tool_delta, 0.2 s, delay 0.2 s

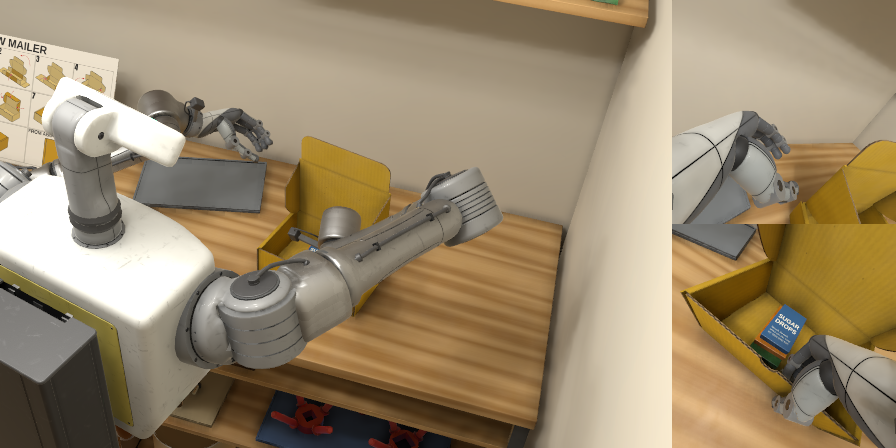R 48 1296 1218, -20 93 -30, 32 35 88, 5, tips 16 34 133, 23 55 131, 6 56 129, -11 56 128. L -104 1101 1462, 76 59 -28, -33 -2 -94, 42, tips 14 -22 134, 24 -80 135, 6 -81 135, -11 -82 132. Base. Camera 2111, 4 67 74, 100 -6 0

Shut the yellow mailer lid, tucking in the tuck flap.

R498490502503501500512t499494500i501511502m500511503r500507501 L589472489502482509504t500503500i500498500m500499500r500499500 B500500500
